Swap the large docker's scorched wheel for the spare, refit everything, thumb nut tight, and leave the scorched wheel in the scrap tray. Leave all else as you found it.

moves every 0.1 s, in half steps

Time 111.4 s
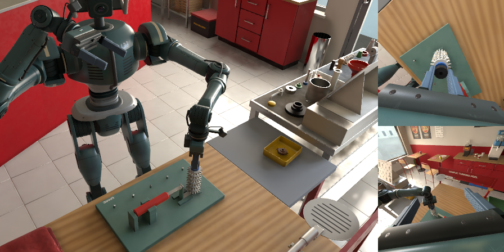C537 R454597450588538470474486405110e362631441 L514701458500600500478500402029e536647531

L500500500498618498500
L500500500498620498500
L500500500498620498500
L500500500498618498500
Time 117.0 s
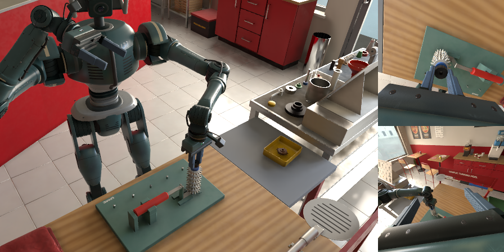C537 R454597450588538470474486405110e362631441 L514701458500600501423501437029e536646531

L500500500498620498500
L500500500498618500500
L500500500498620500500
L500500500498620498500
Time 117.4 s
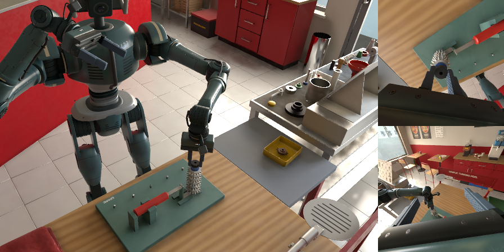C537 R454597450588538470474486405110e362631441 L514702458500600501402500521029e536645531

L500500500498620498500
L500500500498618500500
L500500498498620500500
L500500498498618498500
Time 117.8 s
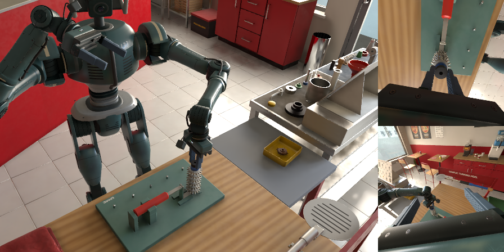C537 R454597450588538470474486405110e362631441 L514702458500600501457499590029e536644531

L500500500498618498500
L500500500496620499500
L500500498496616501500
L500500498498618500500
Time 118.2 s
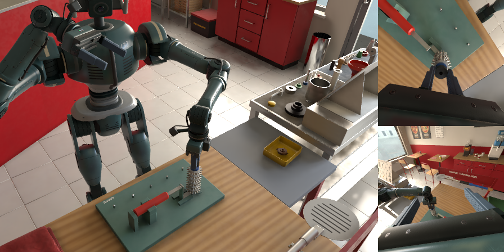C537 R454597450588538470474486405110e362631441 L514702458500600501542499591029e536643531

L500500498498620498500
L500500500496618499500
L500500500496620501500e502492502
L500500500498608500500
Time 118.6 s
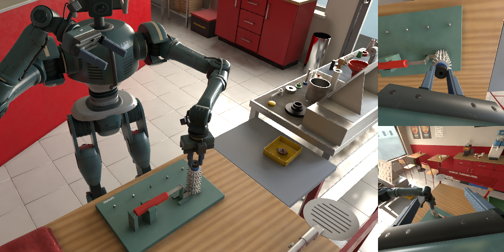C537 R454597450588538470474486405110e362631441 L514702458500600500597500522029e536642531

L500500500498568500500
hold
L500500500500504500500
hold
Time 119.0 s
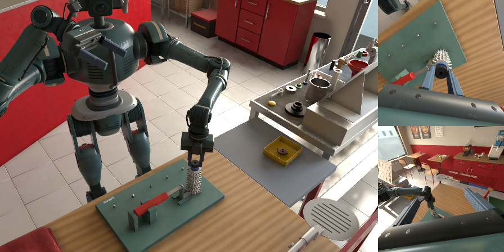C537 R454597450588538470474486405110e361631441 L514702458500600500600500492029e536642531

L500500500500498500510
L500500500500494500500
L500500500500482500500
L500500500500444502500
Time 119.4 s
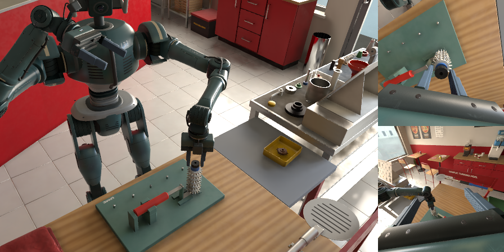C537 R454597450588538470474486405110e361631441 L514702458500600500600500504039e536642531

L500500500500404502500
L500500500502386502500
L500500500502382502500
L500502500502384502500
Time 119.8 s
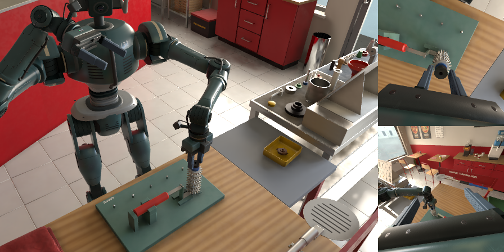C537 R454597450588538470474486405110e361631441 L514702458500600500563500578039e536643531

L500502500502382502500
L500500500500382502500
L500500500500382502500
L500500500502384502500
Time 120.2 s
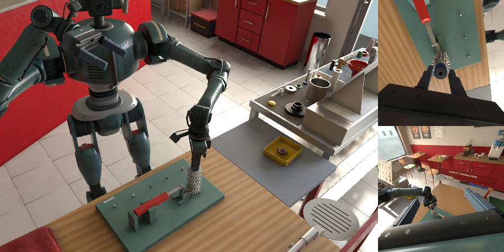C537 R454597450588538470474486405110e361631441 L514702458500600500480500598039e536644531

L500500500502382502500
L500500500502382500500
L500500500502384500500
L500500500500384502500e502496502
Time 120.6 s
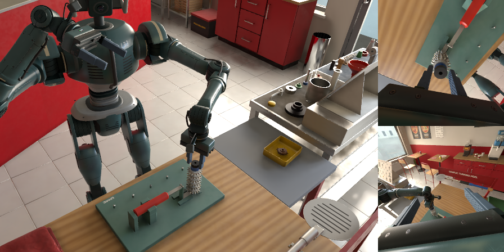C537 R454597450588538470474486405110e361631441 L514702458500600500411500546039e536645531

L500500500500382502500
L500498500502384502500
L500500500502384502500
L500500500500382502500
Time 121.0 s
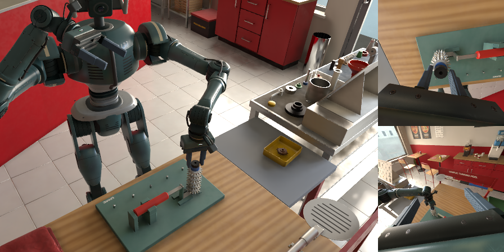C537 R454597450588537470474486405110e362631441 L514702458500600500408500460039e536645531

L500500500500382502500
L500500500502384502500
L500500500502384502500
L500500500502384500500
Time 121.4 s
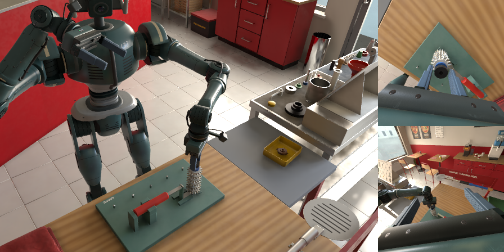C537 R454597450588538470474486405110e362631441 L514702458500600500473500404039e536646531

L500500502502384500500
L500500500502382502500
L500500500500392502487
L500502500500430502500
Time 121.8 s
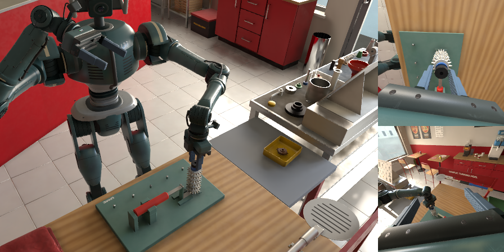C537 R454597450588538470474486405110e362631441 L514702458500600500552500414034e535648531

L500500500500482500500
L500500500500544500500
L500500500500594498500
L500500500498614498495
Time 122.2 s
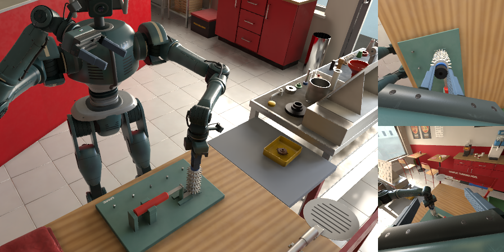C537 R454597450588538470474486405110e362631441 L514702458500600500512500401029e535647531

L500500500498620498500
L500500500498620498500
L500500498498618498500
L500500498498618498500
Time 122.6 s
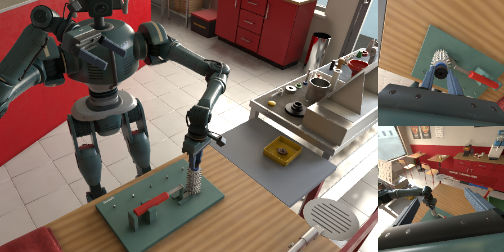C537 R454597450588538470474486405110e362631441 L514702458500600501430501429029e535646531

L500500500498618498500
L500500500498620500500
L500500500498620500500
L500500500498618500500
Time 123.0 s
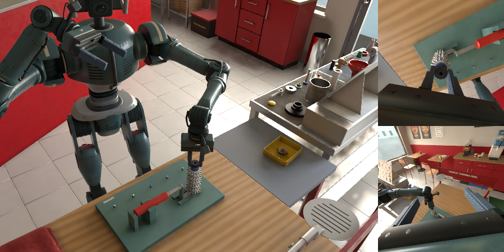C537 R454597450588538470474486405110e362631441 L514702458501600501401501511029e536645531

L500500500498620500500
L500500500498618500500
L500500500498618500500
L500500500498618498500
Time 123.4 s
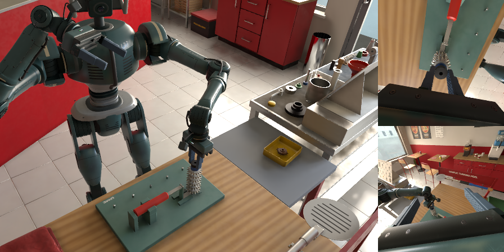C537 R454597450588538470474486405110e362631441 L514702458500600500446500584029e536644531

L500500500498618498500
L500500500498618498500
L502500500498620498500
L502500500498620498500
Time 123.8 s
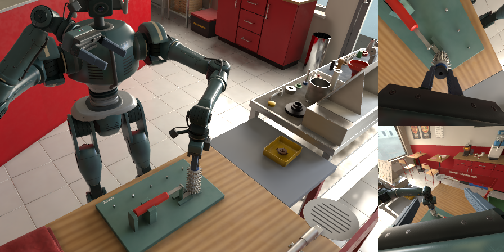C537 R454597450588538470474486405110e362631441 L514702458500600500533500594029e536644531

L500500498498620498500e500488498
L500500498498618498500
L500500500498618498500
L500500500498618498500
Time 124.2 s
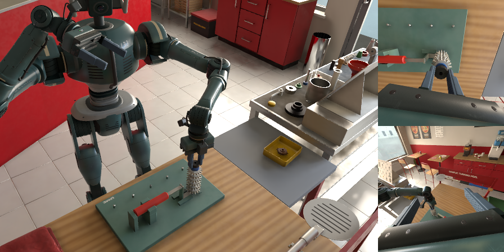C537 R454597450588538470474486405110e361631441 L514702458500600501594499534029e536642531

L500500500498612498500
L500500500498568500500
L500500500498524500500
hold
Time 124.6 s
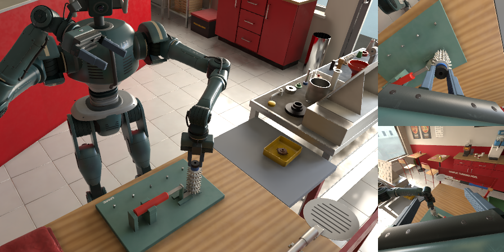C537 R454597450588538470474486405110e361631441 L514702458501600500600499492029e536642531

hold
L500498500500494502510
L500498498500482502500
L500498498500446502500
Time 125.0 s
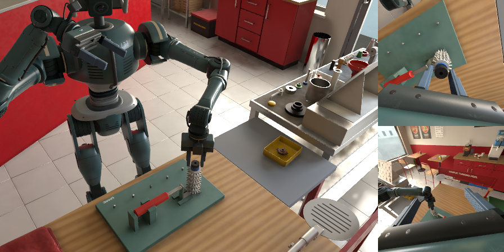C537 R454597450588538470474486405110e361631441 L514702458500600500600500504039e536642531

L500500500500408502500
L500500500500394500500
L500500500502392500500
L500500500502390502500
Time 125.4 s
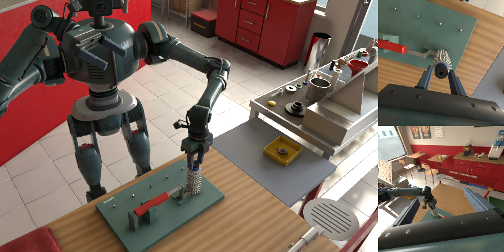C537 R454597450588538470474486405110e361631441 L514702458501600500567499574039e536642531

L500500500500388502500
L500500500500388502500
L500500500500390502500
L500500500502390502500
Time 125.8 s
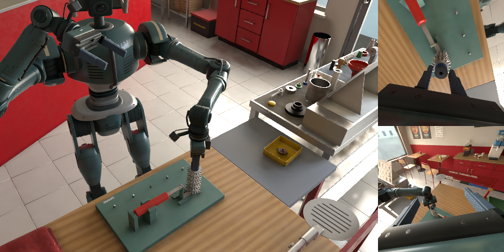C537 R454597450588538470474486405110e361631441 L514702458500600500490500599039e536643531

L500500500502390502500
L500500500500390502500
L500500500500390502500
L500500500502390502500
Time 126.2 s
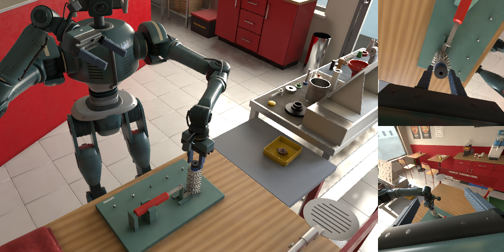C537 R454597450588538470474486405110e361631441 L514702458500600500420500560039e536644531

L500502500502390502500e499498496
L500502500502388500500
L500500502502390500500
L500498500500390502500
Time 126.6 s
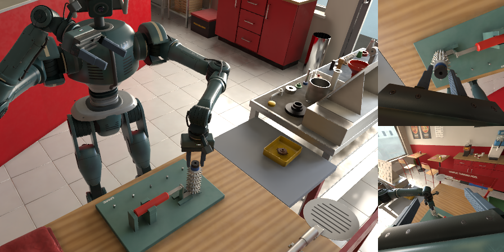C537 R454597450588538470474486405110e362631441 L514702458500600500402500481039e536645531

L500500500500388502500
L500500500502390502500
L500500500502390502500
L500500500500390500500
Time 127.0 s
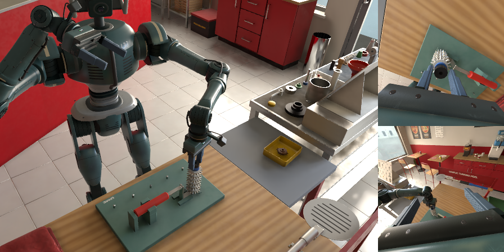C537 R454597450588538470474486405110e362631441 L514702458500600500448500415039e536646531

L500500500500398500483
L500500500502434502500
L500500500502484502500
L500500500500542500500
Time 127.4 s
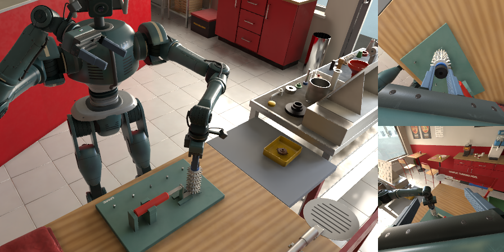C537 R454597450588538470474486405110e362631441 L514702458500600500479500402029e536647531

L500500500498590498500
L500500500498612498500
L500500500498616498490
L500500498498614498500
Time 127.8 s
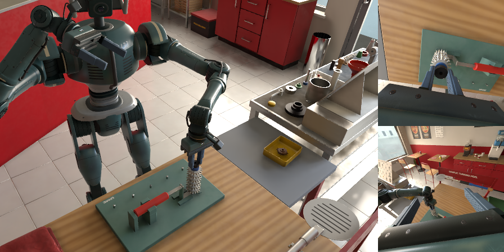C537 R454597450588538470474486405110e362631441 L514702458500600501414500449028e536646531

L500500498498614498500
L500500500498616498500
L500500500498616498500
L500500500498616498500
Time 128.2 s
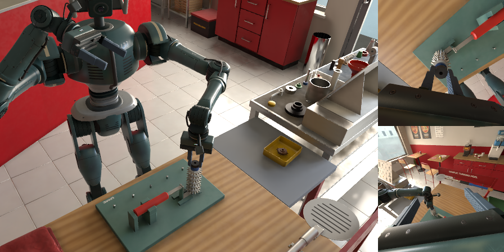C537 R454597450588538470474486405110e362631441 L514702458500600501406500533028e536645531

L500500500498616500500
L500500498498614500500
L500500498498614498500
L500500500498614498500
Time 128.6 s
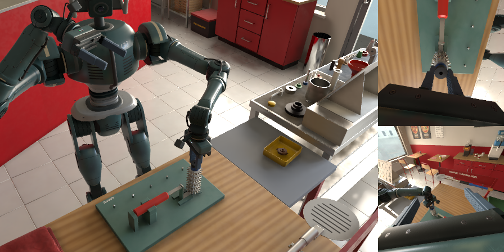C537 R454597450588538470474486405110e362631441 L514702458500600501464499593028e536644531

L500500498496616499500
L502500498496614499500
L500500498496614499500
L500500498496616501500
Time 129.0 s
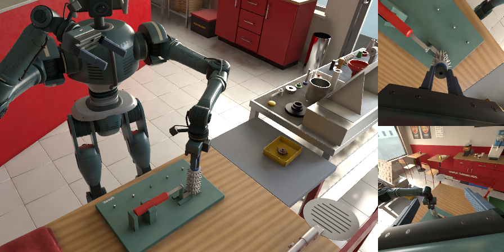C537 R454597450588538470474486405110e362631441 L514702458501600501548499588028e536643531

L500500498498608500500e503488504
L500500498498566500500
L500500500498522500500
L500500500498504500500
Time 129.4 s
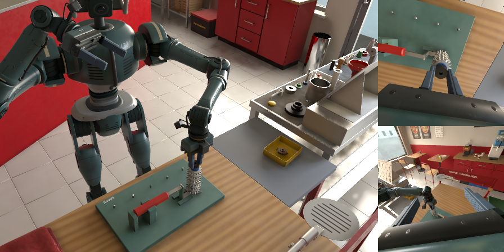C537 R454597450588538470474486405110e362631441 L514702458501600501579499562028e536642530

hold
L500500500498504500500
L500500500498522500500
L500500500498542500500
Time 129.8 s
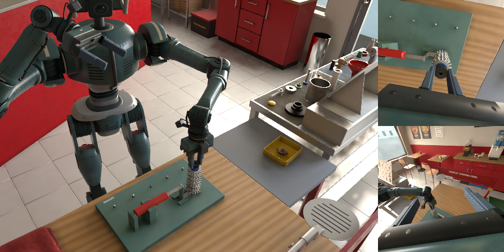C537 R454597450588538470474486405110e362631441 L514702458501600501585499552028e536642531

L500500500498550500500
L500500500498554500500
L500500500498554500500
L500500500498550500500
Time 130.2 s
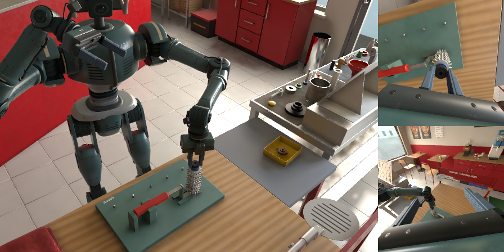C537 R454597450588538470474486405110e362631441 L514702458501600500599499516029e536642531

L500500500498530500500
L498500500500514500500
hold
hold
